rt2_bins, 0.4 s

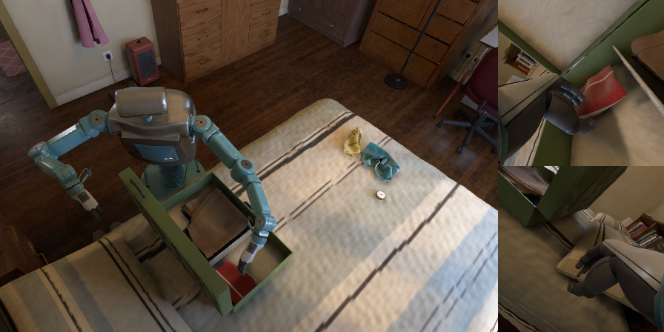R 571 -186 127, 10 10 -99, 70 70 14, 33, tips 15 22 125, 21 71 126, 4 71 126. L 756 478 75, 18 -5 -98, -86 48 -18, 43, tips 15 -18 124, 21 -76 125, 4 -76 125. Base. Camera 1248 402 1409, -61 5 -79, -1 100 7

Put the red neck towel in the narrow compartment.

0 128 128 128 128 128 128 166 128 128 128 128 128 128 128 128 128 138 122 103 145 115 134 141 128 128 128 128 128 128 128 128 128 128 128 128
